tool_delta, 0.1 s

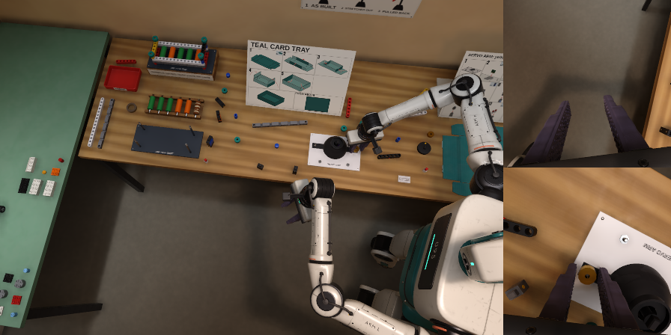R 373 1494 555, 0 100 0, -98 0 -18, 32. L 71 1299 249, -33 94 -9, -27 0 96, 50. Base. Camera 1524, -4 95 30, 100 4 0

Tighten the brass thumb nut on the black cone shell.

R500500500500500443500 L500500500 B500500500
